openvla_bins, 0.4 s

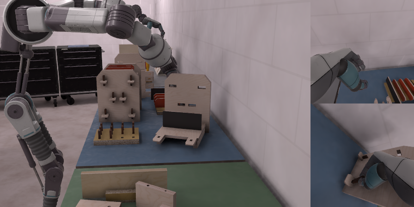R 118 27 1650, -29 94 -19, 91 20 -36, 0, tips 21 46 153, 24 69 155, 9 56 79. L 7 -472 2282, 13 97 -21, -97 8 -24, 42, tips 21 -27 153, 34 -89 154, 9 -89 154. Base. Camera 565, -1 -96 -26

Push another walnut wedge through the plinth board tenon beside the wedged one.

119 128 131 117 138 92 0 128 128 128 128 128 128 128 128 128 128 128 128 128 128 128 90 128 128 128 128 128 128 128 128 128 128 128 128
